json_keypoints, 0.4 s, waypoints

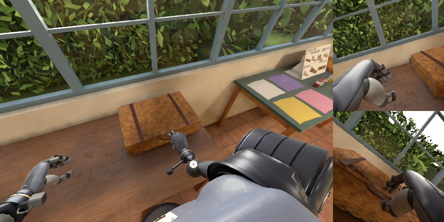R 396 -275 155, 62 -15 -77, 75 -16 64, 25, tips 15 27 124, 23 67 126, 6 66 125, -10 40 66, -21 39 60. L 470 171 282, 28 -45 -85, -94 8 -35, 30, tips 15 -24 124, 21 -70 126, 4 -69 125, -13 -70 122, -27 -72 109. Base. Head -35 48. Camera 115 -45 791, 55 -38 -74, -57 -82 0
{"right": {"points": [320.7, -257.0, 246.9, 379.0, -271.0, 140.6, 412.4, -278.2, 169.2], "thumb": [15.4, 27.2, 124.4], "index": [23.3, 67.3, 125.8], "middle": [6.0, 66.3, 124.8], "ring": [-9.9, 40.4, 66.3], "little": [-21.4, 39.1, 59.9]}, "left": {"points": [437.0, 225.3, 384.0, 446.8, 173.4, 273.4, 493.3, 169.5, 290.5], "thumb": [15.1, -24.4, 123.9], "index": [20.7, -69.6, 125.5], "middle": [4.2, -68.9, 125.0], "ring": [-12.9, -69.7, 121.8], "little": [-27.4, -71.8, 109.4]}, "base": [0.0, 0.0, 0.000], "head": [-0.611, 0.837]}

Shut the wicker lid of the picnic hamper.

{"right": {"points": [318.7, -256.9, 247.3, 378.5, -270.8, 141.9, 410.9, -277.9, 170.3], "thumb": [15.4, 27.3, 124.4], "index": [23.3, 67.2, 125.8], "middle": [5.7, 65.8, 124.7], "ring": [-9.9, 40.4, 66.5], "little": [-21.4, 39.1, 59.7]}, "left": {"points": [438.0, 225.7, 384.0, 446.7, 173.4, 273.5, 493.5, 169.4, 290.3], "thumb": [15.3, -24.3, 123.9], "ring": [-12.8, -69.7, 121.8], "little": [-27.3, -72.0, 109.4]}, "base": [0.1, 0.0, -0.001], "head": [-0.608, 0.837]}
